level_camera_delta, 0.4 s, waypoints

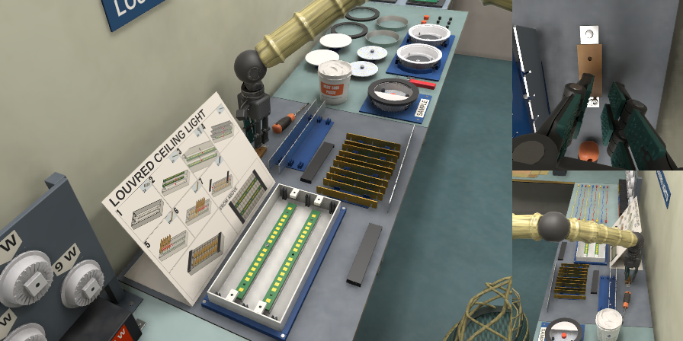R -57 761 1015, 0 100 0, -71 0 70, 22. Camera 812, -5 66 75, 100 8 0

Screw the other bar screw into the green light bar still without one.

R500517501501500501478
